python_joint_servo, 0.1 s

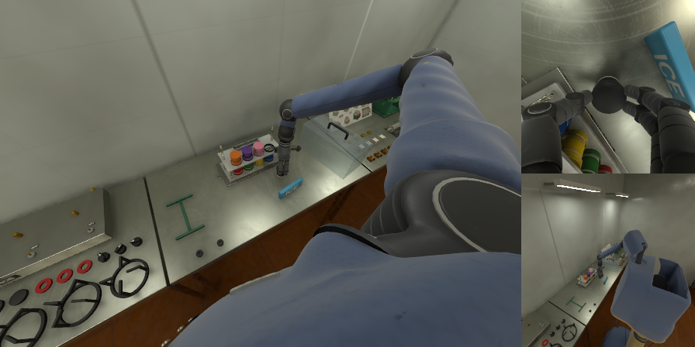R joints 86 63 -116 102 -61 -8 -21, 642 -489 67, -1 0 -100, -86 52 1, 48, tips 0 -36 176, 15 34 177, -15 35 177. Torso joints 922. Base. Head -30 52. Camera 117 -45 881, 53 -31 -79, -50 -86 0
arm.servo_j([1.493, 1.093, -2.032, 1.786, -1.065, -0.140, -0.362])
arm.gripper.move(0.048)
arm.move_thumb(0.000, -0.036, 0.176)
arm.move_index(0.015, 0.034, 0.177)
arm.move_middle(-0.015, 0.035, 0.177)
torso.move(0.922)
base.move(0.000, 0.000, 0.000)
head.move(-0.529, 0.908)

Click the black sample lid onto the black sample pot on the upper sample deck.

arm.servo_j([1.485, 1.090, -2.034, 1.785, -1.055, -0.152, -0.361])
arm.gripper.move(0.033)
arm.move_thumb(0.000, -0.007, 0.166)
arm.move_index(0.015, 0.012, 0.171)
arm.move_middle(-0.015, 0.012, 0.171)
torso.move(0.921)
head.move(-0.527, 0.907)
